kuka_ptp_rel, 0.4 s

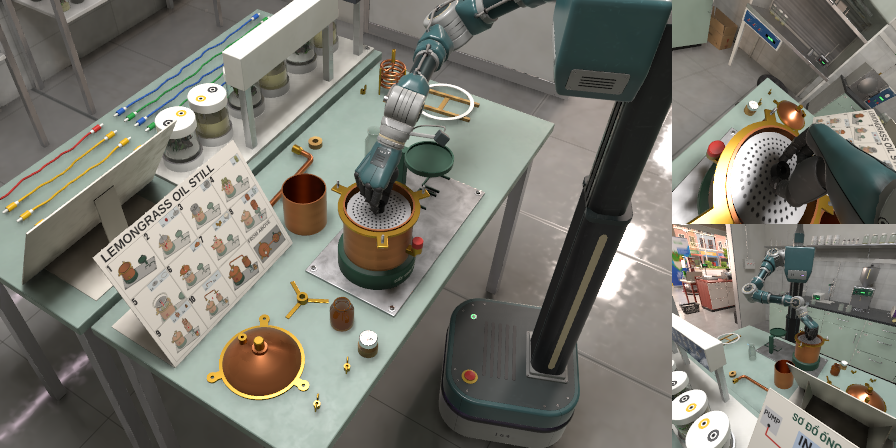R joints 49 16 -84 99 40 -54 17, 414 174 197, 1 1 -100, 39 92 1, 11, tips 16 28 124, 16 63 125, 7 45 63, -10 43 56, -22 42 51. Torso joints 895. Base. Camera 296 1224 1250, 14 -67 -73, -98 -19 -1

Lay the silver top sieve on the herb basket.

PTP_REL {A1 -0.57, A2 -0.61, A3 -0.68, A4 -2.38, A5 0.53, A6 1.36, A7 -1.52}
GRIP(0.0)
